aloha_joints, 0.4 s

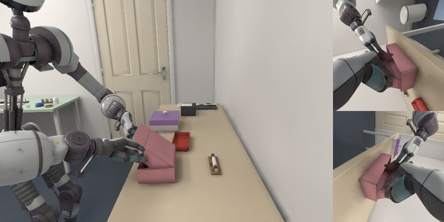R joints 57 59 -72 119 -2 -12 -17, 642 -108 889, 91 15 -39, -16 99 0, 0, tips 21 48 153, 30 66 154, 6 68 154. L joints 31 45 -47 127 -9 -38 -26, 608 84 890, 91 15 -39, -16 99 0, 0, tips 22 -47 153, 30 -66 154, 6 -67 153. Torso joints 506. Base. Camera 931 -795 1295, -25 92 -29, 97 24 -6
[0.536, 0.778, -0.820, 2.223, -0.153, -0.656, -0.451, 0.00, 0.022, -0.047, 0.153, 0.030, -0.066, 0.154, 0.006, -0.067, 0.153, 0.998, 1.038, -1.254, 2.081, -0.029, -0.215, -0.301, 0.00, 0.021, 0.048, 0.153, 0.030, 0.066, 0.154, 0.006, 0.068, 0.154, 0.506, 0.000, 0.000, 0.000]

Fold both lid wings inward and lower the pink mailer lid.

[0.495, 0.774, -0.830, 2.190, -0.268, -0.601, -0.492, 0.00, 0.024, -0.057, 0.150, 0.029, -0.056, 0.151, 0.007, -0.067, 0.153, 0.892, 1.019, -1.180, 2.050, -0.157, -0.170, -0.345, 0.00, 0.021, 0.048, 0.153, 0.030, 0.066, 0.154, 0.006, 0.068, 0.154, 0.505, 0.000, 0.000, 0.000]
